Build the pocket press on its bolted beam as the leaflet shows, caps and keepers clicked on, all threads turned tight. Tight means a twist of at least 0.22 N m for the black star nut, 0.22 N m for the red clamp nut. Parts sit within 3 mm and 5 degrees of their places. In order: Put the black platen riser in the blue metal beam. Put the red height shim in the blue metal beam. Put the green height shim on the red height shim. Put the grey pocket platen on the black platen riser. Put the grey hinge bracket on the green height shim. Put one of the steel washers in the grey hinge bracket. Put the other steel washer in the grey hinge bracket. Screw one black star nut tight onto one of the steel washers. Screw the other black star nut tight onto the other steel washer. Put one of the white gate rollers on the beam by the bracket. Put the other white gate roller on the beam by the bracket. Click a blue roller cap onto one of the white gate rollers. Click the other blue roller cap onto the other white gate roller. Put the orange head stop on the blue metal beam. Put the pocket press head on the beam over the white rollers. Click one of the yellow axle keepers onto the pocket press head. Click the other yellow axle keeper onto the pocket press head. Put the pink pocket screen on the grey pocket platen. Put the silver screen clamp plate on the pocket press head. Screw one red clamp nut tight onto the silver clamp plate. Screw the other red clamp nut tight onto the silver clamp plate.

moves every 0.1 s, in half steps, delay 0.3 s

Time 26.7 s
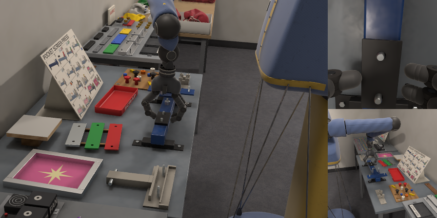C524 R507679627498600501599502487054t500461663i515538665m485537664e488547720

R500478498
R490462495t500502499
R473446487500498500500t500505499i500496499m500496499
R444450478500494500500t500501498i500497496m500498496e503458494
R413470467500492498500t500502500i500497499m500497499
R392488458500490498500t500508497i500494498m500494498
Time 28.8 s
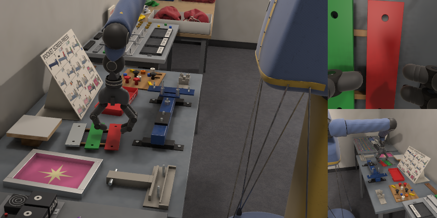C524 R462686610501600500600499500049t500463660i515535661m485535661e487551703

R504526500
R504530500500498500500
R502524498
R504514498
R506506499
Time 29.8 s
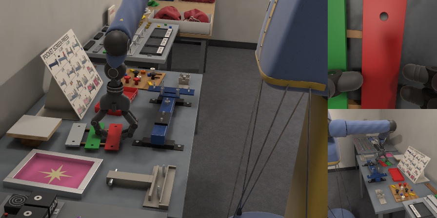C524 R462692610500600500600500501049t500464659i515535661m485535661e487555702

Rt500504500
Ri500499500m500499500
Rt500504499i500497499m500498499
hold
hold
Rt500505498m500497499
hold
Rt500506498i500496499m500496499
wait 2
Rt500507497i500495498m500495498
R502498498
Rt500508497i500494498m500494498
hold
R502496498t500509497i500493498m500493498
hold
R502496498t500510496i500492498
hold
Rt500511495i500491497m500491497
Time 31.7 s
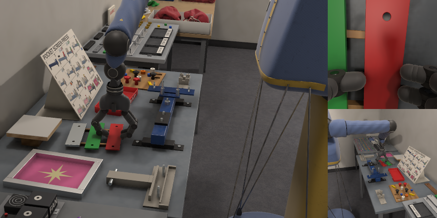C524 R462692610500600500600500501041t500468659i515531660m485531660e487555702

hold
Rt500512495i500490496m500490497
hold
R502494498t500513494i500489496m500489496
R502490498
R502484498t500514493i500488495
R502476500
R502458500t500515493i500487495m500488495
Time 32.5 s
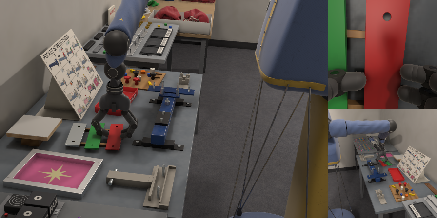C524 R462692610500600500600500501041t500468659i515531661m485531661e487555703

R502438498e499460510
R502434498t500516493m500487495e501454506
R500444498
R502468498500500500500t500517491i500486494m500486494
R500482498
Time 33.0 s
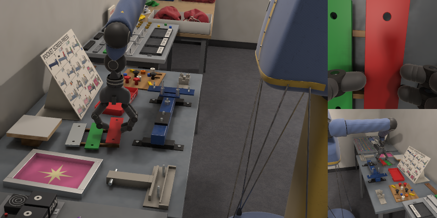C524 R462684610500600500600500501041t500468659i515531661m485531661e487549704

hold
Rt500519491i500485494m500485494
R502498498
Rt500520490i500484493m500484493 B500503500
B499513500
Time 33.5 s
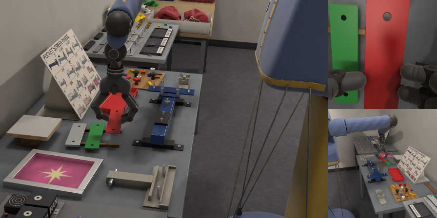C524 R462676610500600500600500501041t500468659i515531661m485532661e487543705

B499528499
Rt500521489i500483493m500483493 B498542499
B498552499
Rt500522488i500482492 B498559500
Rm500482492 B498561499
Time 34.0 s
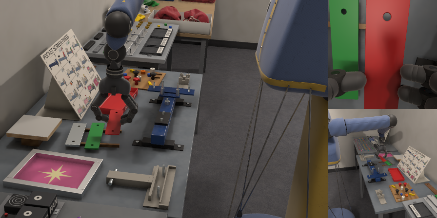C524 R462676606500600499600500501041t500468659i515532661m485532661e487543700

B497560499
B497554499
B498545500
B499533500
Rt500523487i500481492m500481492 B500518500
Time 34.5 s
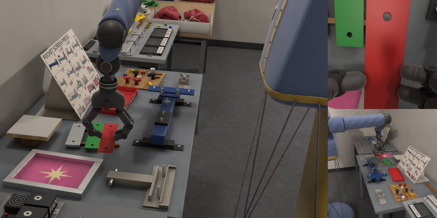C524 R460676576500600500600500501041t500468659i515532661m485532661e485543671

hold
hold
hold
hold
hold
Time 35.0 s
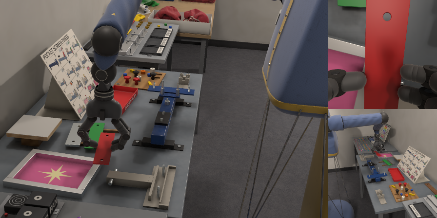C524 R459676561500600500600500501041t500468659i515532661m485532661e484543657

hold
hold
hold
R502484500
R502466500
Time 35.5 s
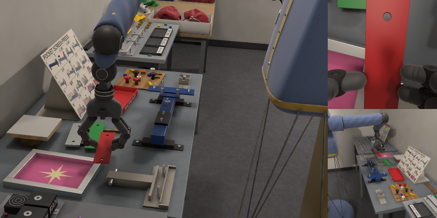C524 R459676561500600500600500501041t500468659i515532661m485532661e484543657

R505442507
R512426519500498500500
R525426551500486500500
R535442582500472500500e513446582
R543466603500464498500e517456600
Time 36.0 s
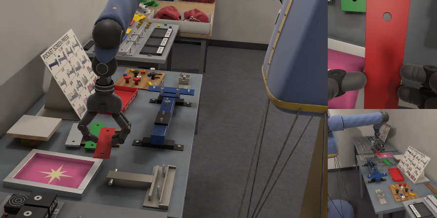C524 R459670563500600500600500500041t500468659i515532661m485532661e485539659

R548486614500464498500e521468607
R550498616502466498500
R550498616502466498500
R550500616502464498500
R550498616500464498500e539484609
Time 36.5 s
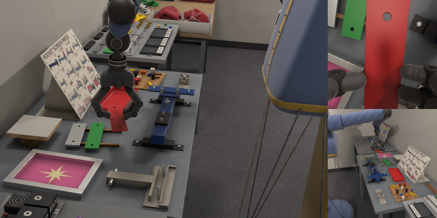C524 R468658584499600499597501523041t500468659i515531661m485532661e489527681

R550498614500464500500e545482607
R550498614502466500500e549484608
R548498616502466498500e553490606
R548498616502466498500e559492607
R550498614502466498500e565494606
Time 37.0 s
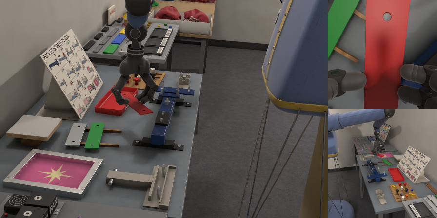C524 R481658615499600499585501553041t500468659i515531661m485532661e498521710

R548496614500466500500e575496607
R548498614500466500500e581498605
R550498616502466498500e587500606
R550498614502464498500e594502603
R548498614502466500500
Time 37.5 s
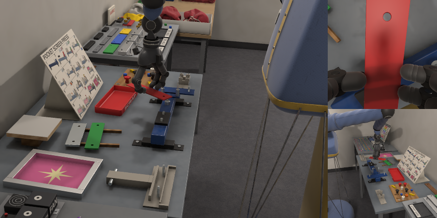C524 R493658646499600499564501577041t500468659i515531661m485532661e515518738

R548496614502466500500
R548496614502466500500e617516593
R545498605502468500500e612512578
R540500593502470498500e603524569
R531508568502476498500e581542555
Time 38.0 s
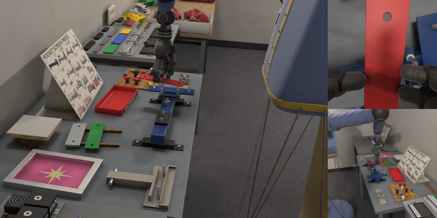C524 R506658676500600499537501593041t500468659i515531661m485532661e541520765

R521518547502484500500e558554540
R513526528502492500500e539560530
R508528515e522558518
R505528507e511542511
R502524500
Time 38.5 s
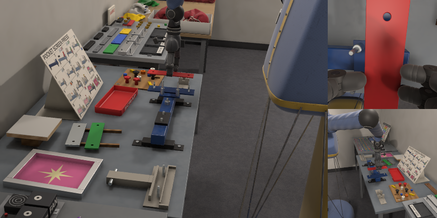C524 R515660698500600499514501599041t500468659i515531661m485532661e565528782

R500514498
hold
hold
hold
hold
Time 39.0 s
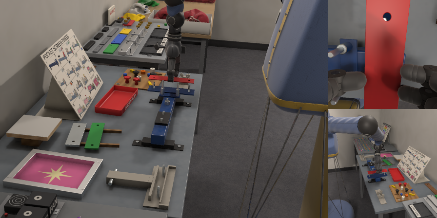C524 R516667701500600499513501599041t500468659i515531661m485532661e567536784

hold
R500496496
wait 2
R502496498
hold
R502498498
R503508494
R505516492502500498500
R505518494
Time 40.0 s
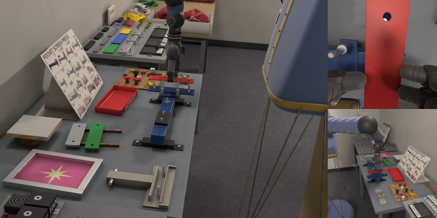C524 R516667701500600499513501599041t500468659i515531661m485532661e567536784

R500514496e500524502
R502512498t500524486i500481493m500482493e509532507
R502512498e509530507
R502518498
R500522498
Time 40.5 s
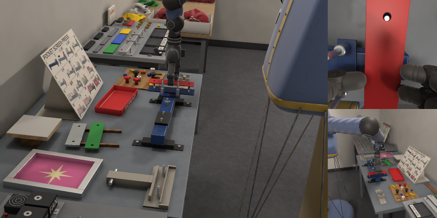C524 R516671700501600500513500599041t500468659i515531661m485532661e564539783

R502522498
R502520498
R502510498
hold
hold
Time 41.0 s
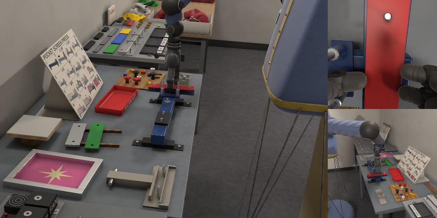C524 R517676700501600500513500599041t500469659i515532661m485532661e564544783

R502498498t500512494i500490496m500490496
Rt500500499i500499500m500499500
Rt500498500i500502500m500502500
Rt500497500i500503500m500503500
Rt500496500i500505500m500505501
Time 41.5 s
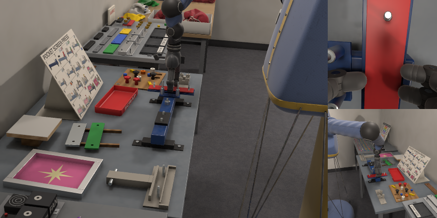C524 R517678700501600500513500599041t500469659i515532661m485532661e564545783

Rt500495502i500504501
Rt500497502i500502501m500502501
hold
Ri500499500m500499500
hold
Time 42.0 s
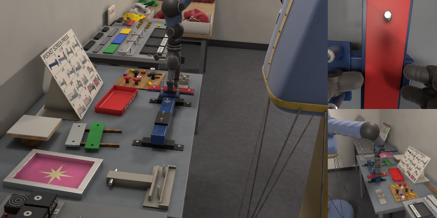C524 R517678700501600500513500599050t500464660i515536662m485536662e564545783

hold
R502482498
R500466498
R499442494
R494422485500502500500e506464499
R476412465500512500500e480454484
R456416441500524500500e446452464
